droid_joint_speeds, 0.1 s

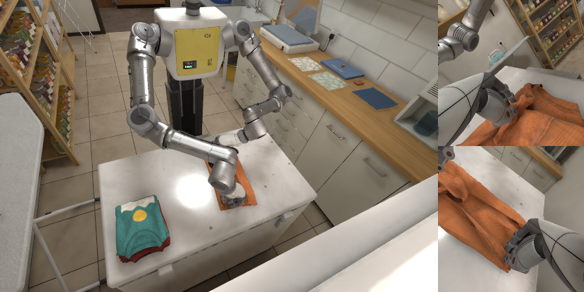R joints 63 28 -58 67 79 -72 -39, 726 -99 40, -3 -27 -96, 12 95 -28, 2, tips 17 43 133, 25 61 136, 7 61 134, -11 67 133. L joints 40 33 -51 110 88 -63 -45, 483 -28 52, -8 -25 -96, 29 92 -27, 4, tips 18 -46 131, 25 -65 135, 6 -65 135, -11 -67 131. Torso joints 785. Base. Camera 1050 -355 829, -58 33 -74, 41 91 9

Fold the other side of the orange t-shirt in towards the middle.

[-0.20, 0.14, 0.27, 0.13, 0.22, 0.21, -0.21, 0.67, 0.000, 0.000, 0.000, -0.008, 0.007, -0.010, 0.002, 0.010, -0.004, 0.000, 0.016, 0.001, 0.20, -0.01, -0.21, 0.11, -0.36, -0.18, 0.41, 0.65, 0.001, 0.010, 0.001, 0.000, 0.000, 0.000, 0.000, 0.000, 0.000, 0.000, -0.020, 0.000, -0.001, 0.000, 0.000, 0.00]
